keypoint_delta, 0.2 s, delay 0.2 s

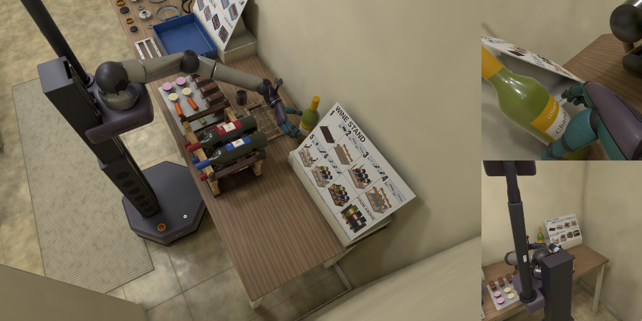R 246 1134 814, 90 34 -26, -28 0 -96, 96, tips 15 -9 124, 21 101 126, 4 102 125, -12 103 122, -28 101 104. Base. Camera 1255, -2 87 49, 100 2 0

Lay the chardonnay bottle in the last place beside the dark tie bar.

R529506491501500501501500501t500500500i500500500m500500500r500500500l500502499 B500500500
